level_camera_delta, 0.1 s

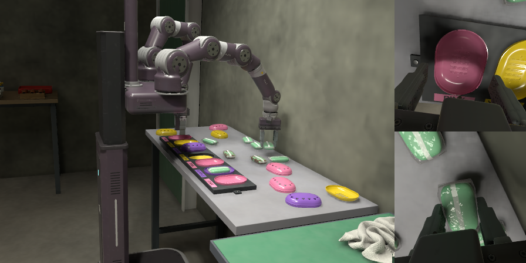R 343 467 1734, 1 100 1, 100 -1 -3, 49. L -77 460 1935, 0 100 0, 28 0 -96, 93. Base. Camera 520, 1 23 97, 100 -3 0

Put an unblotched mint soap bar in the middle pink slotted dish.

R476480482500515501497 L526487500500527500487 B500500500
